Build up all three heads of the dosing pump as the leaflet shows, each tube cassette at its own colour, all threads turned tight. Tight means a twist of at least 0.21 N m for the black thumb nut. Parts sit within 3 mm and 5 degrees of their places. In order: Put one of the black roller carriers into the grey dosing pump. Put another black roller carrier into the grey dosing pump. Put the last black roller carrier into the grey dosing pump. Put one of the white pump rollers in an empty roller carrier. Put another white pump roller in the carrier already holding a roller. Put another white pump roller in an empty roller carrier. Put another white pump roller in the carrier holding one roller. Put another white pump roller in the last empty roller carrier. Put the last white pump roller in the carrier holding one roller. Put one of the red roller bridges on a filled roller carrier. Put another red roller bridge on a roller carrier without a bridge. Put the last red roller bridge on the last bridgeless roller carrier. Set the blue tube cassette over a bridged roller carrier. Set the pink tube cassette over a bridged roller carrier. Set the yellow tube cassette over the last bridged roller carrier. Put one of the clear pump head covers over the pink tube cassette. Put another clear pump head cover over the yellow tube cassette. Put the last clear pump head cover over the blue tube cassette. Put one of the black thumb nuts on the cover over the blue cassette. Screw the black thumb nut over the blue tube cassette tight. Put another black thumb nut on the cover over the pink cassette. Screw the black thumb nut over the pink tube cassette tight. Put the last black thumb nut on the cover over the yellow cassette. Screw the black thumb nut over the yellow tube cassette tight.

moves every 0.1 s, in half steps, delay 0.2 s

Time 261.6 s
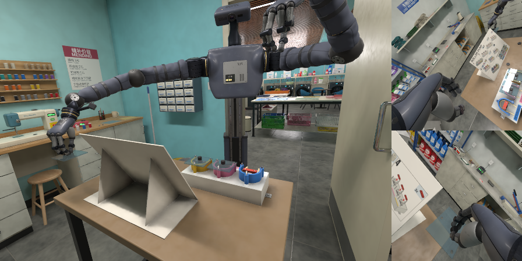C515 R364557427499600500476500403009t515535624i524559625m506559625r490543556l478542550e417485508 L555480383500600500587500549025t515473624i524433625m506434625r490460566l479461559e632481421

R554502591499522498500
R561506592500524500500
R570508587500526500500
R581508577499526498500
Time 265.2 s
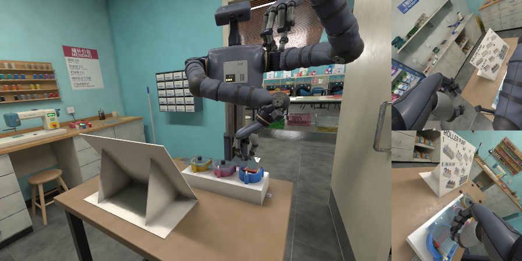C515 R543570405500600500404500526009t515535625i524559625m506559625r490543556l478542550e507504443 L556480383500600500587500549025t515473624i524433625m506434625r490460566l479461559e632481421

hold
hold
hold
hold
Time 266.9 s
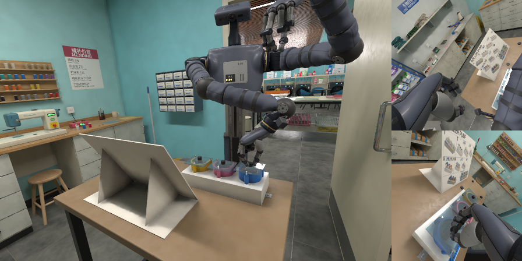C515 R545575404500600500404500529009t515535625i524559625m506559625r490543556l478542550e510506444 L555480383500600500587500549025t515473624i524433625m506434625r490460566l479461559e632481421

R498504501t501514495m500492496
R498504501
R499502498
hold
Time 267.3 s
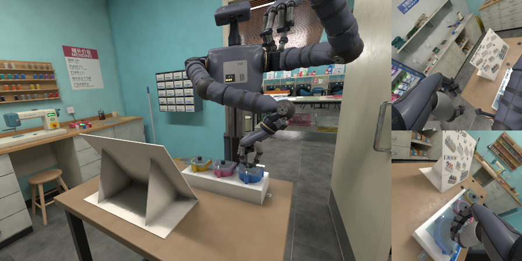C515 R544577404500600500404500529009t515534624i524559625m506559625r490543556l478542550e510507445 L555480383500600500587500549025t515473624i524433625m506434625r490460566l479461559e632481421

R503500501
hold
R504502503
R501504502
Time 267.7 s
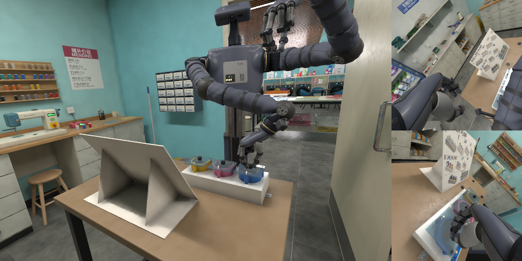C515 R544577404500600500404500529009t515535624i524559625m506559625r490543556l478542550e511507445 L555480383500600500587500549025t515473624i524433625m506434625r490460566l479461559e632481421

R500504500
hold
hold
Rt500510497i499495499m500494498
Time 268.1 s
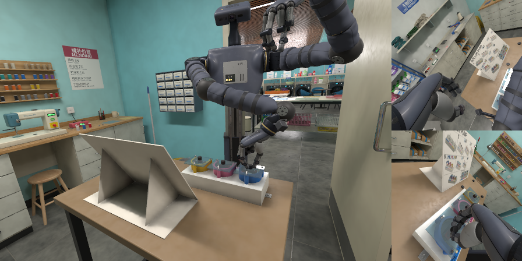C515 R544578404500600500404500529010t515535624i524559625m507559625r490543556l478542550e511508445 L555480383500600500587500549025t515473624i524433625m506434625r490460566l479461559e632481421

Rt500504499i500498499m500498499
R500498500t500499500i500501500m500501500
R500494500
R497478499t500499500i500501500m500501500
R493464499t500498500i500502500m500502500
R476450493t500492500i500508500m500508500r500499502l500499501
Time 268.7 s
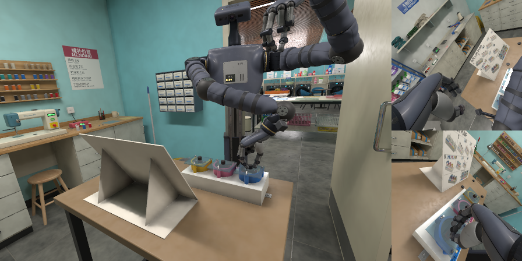C515 R545577404500600500404500529013t515533625i524561625m507561625r490543556l478542550e510507445 L555480383500600500587500549025t515473624i524433625m506434625r490460566l479461559e632481421

R452448487t500487500i500514500m500513500r500498504l500499503
R424464478501500502500t500489500i500511500m500510500r500497505l501498506e435474490
R402488471t500494500i500505500r500499506l500499504e426478495
R391506468e425488500
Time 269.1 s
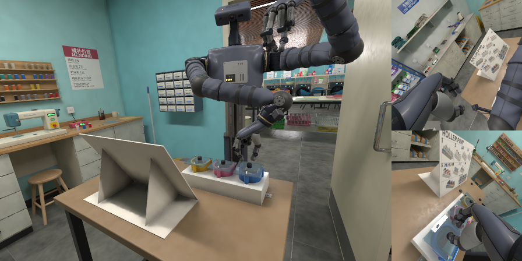C515 R537567402500600500404500529032t515524625i524571626m507571625r490542558l478541552e500502442 L556480383500600500587500549025t515473624i524433625m506434625r490460566l479461559e632481421

R392518470r500500504l500500502e429496507
R394522478500496500500r500500502e429500511
R395526487500490500500r500500502e425500516
R400528500500478500500r500500502l501500502e416498521
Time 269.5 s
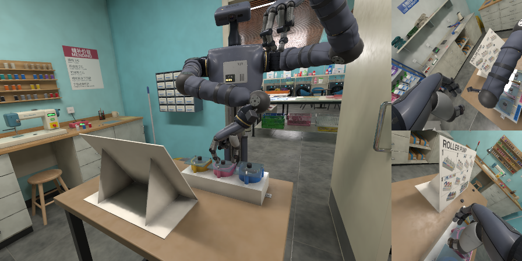C515 R512569395500600500404500528038t515520625i524573625m507573625r490541564l478540557e484500443 L555480383500600500587500549025t515473624i524433625m506434625r490460566l479461559e632481421

R406526511500468500500e407494530
R410524526498462501500e404494537
R414524538498462501500l500499501e403488544
R420526550500462500500e405488552
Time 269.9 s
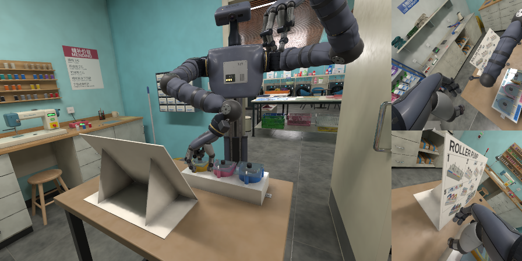C515 R493574396500600500401500510038t515520625i524573625m507573625r490541566l479540559e465499449 L555480383500600500587500549025t515473624i524433625m506434625r490460566l479461559e632481421

R427524558500462500500e409488559
R433522566500460500500e415486562
R435522569500460500500e421486568
R437524573500462500500e427484572
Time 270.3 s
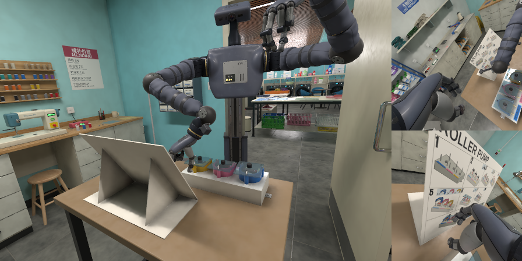C515 R476580407500600499402499481038t515520625i524573625m507573625r490540566l479539559e445497461 L555480383500600500587500549025t515473624i524433625m506434625r490460566l479461559e632481421

R439524572500464500500
R445526566500464500500
R452530558500468500500
R467532541500476500500
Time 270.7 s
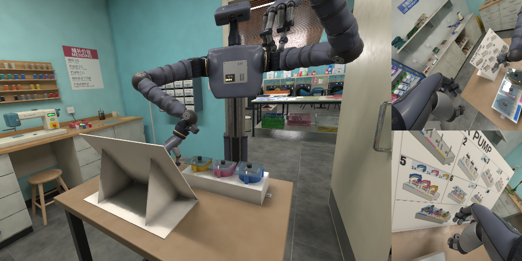C515 R463585422500600499411499454038t515520625i524573625m507573625r490540566l479539559e430494477 L555480383500600500587500549025t515473624i524433625m506434625r490460566l479461559e632481421

R483528523500484500500
R494516510500490500500
R496506502
hold
